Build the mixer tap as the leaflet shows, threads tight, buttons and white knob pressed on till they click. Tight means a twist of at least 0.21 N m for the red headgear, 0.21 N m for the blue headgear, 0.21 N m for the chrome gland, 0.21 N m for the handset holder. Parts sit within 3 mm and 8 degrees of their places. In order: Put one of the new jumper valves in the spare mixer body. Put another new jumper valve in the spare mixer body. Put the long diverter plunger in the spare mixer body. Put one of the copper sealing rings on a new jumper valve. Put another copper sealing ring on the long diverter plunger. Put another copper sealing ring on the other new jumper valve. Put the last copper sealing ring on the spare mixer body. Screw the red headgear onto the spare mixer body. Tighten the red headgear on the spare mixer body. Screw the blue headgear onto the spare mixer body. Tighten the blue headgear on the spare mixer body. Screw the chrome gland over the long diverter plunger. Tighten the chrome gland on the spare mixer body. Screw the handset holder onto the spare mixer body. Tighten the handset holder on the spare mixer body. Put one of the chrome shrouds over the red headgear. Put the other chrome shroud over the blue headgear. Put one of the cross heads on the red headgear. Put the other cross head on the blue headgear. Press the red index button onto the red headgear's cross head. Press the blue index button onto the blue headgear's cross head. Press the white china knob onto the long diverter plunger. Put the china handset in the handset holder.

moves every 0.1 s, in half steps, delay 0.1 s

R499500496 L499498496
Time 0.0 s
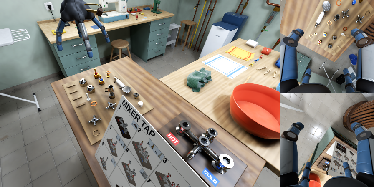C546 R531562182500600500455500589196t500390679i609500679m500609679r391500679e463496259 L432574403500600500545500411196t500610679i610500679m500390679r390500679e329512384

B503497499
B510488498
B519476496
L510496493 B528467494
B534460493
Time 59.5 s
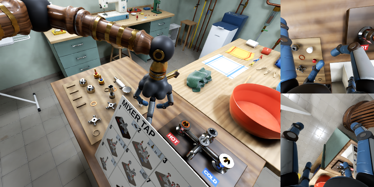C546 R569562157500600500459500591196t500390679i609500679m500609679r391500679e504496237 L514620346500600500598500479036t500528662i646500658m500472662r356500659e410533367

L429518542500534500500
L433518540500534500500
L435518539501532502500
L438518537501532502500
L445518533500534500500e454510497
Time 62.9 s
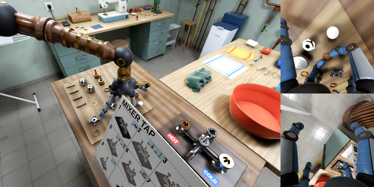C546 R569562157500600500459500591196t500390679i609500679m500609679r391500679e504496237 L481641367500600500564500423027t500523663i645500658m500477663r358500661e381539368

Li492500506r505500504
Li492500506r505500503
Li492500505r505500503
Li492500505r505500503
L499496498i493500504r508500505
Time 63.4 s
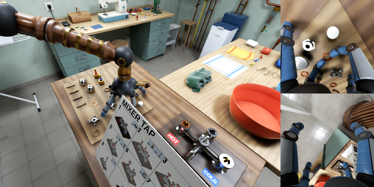C546 R569562157500600500459500591196t500390679i609500679m500609679r391500679e504496237 L481641367499600500564500423027t500523663i632500668m500477663r364500665e381539368

L498494497i492500504
L500488496i493500504r508500505
L501478497501502497500r508500505
L508464490r508500505
L522450478500506500500r507500504
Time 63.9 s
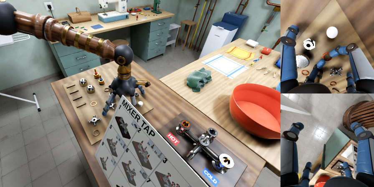C546 R569562157500600500459500591196t500390679i609500679m500609679r391500679e504496237 L481638367500600500563500422027t500523663i622500674m500477663r372500671e381537368

L543446463500510500500
L563452449500510500500
L575460439500508500500
L581466436500508500500
L581468436500508500500e590496495
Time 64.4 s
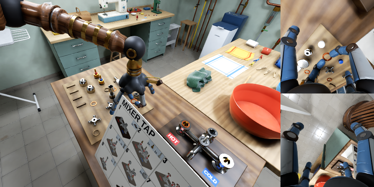C546 R569562157500600500459500591196t500390679i609500679m500609679r391500679e504496237 L492626358500600500558500418027t500523663i621500675m500477663r378500674e393531369

L578470435500510500500e590500491
L577472434500510500500e594498486
L580472434502508499500e592494483
L581472433501508497500e592496478
L582472435499510498500e593498473
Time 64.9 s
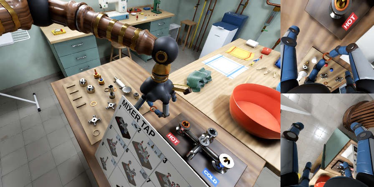C546 R569562157500600500459500591196t500390679i609500679m500609679r391500679e504497237 L517618339500600500550500413027t500523663i621500675m500477663r379500674e418529366

L580472434500510500500e593496468
L580472434502508499500e594494463
L580472434501508497500
L580474434499510498500
L576476436500510500500
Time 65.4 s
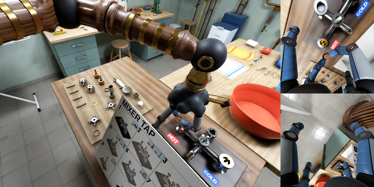C546 R569562157500600500459500591196t500390679i609500679m500609679r391500679e504497237 L541611321500600500542500409027t500523663i621500675m500477663r379500674e443526357

L572478441502508499500
L563486449501508497500
L549494457501508497500
L531504470501508497500
L512516486
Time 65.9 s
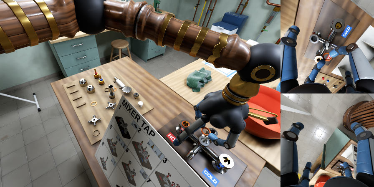C546 R569562157500600500459500591196t500390679i609500679m500609679r391500679e503497237 L560607306500600500535500406027t500523663i621500675m500477663r379500674e463525345

L501518497
hold
hold
hold
hold
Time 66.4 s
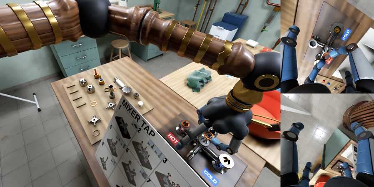C546 R569562157500600500459500591196t500390679i609500679m500609679r391500679e503497237 L561610305501600500533500406027t500523663i621500675m500477663r379500674e464527343

L501508502
L502522503
L503532501501500502500
L499534498
L498532497
